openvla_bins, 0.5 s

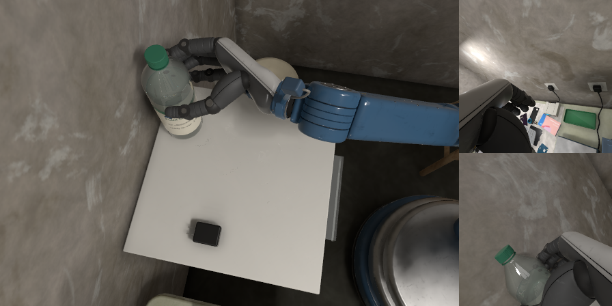R -105 -115 575, -93 29 22, -21 -93 31, 75, tips 22 23 177, 29 119 178, 6 119 178, -18 118 172, -38 122 156. L 16 451 178, 5 32 95, 83 -54 13, 136, tips 21 15 175, 30 -148 177, 6 -149 178, -18 -150 173, -40 -147 146. Camera 1531, -5 -32 -95

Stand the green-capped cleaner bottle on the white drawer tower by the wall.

128 129 129 128 128 128 144 124 102 133 128 144 129 128 136 129 128 131 128 129 125 130 128 128 128 128 128 128 255 128 128 128 128 128 128 128 128 128 128 128 128 128 128 128
